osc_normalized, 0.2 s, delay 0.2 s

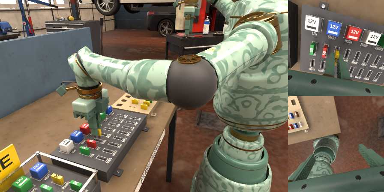R 331 -241 300, 0 0 -100, 0 -100 0, 110. L 486 443 81, -1 0 -100, 0 -100 0, 8. Base. Camera 172 838 427, 33 -84 -43, -93 -36 -1

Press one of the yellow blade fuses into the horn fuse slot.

[0.000, 0.000, 0.000, 0.000, 0.000, 0.000, -1.00, -0.002, -0.001, -0.008, 0.000, 0.000, 0.000, 1.00, 0.000, 0.000, 0.000]
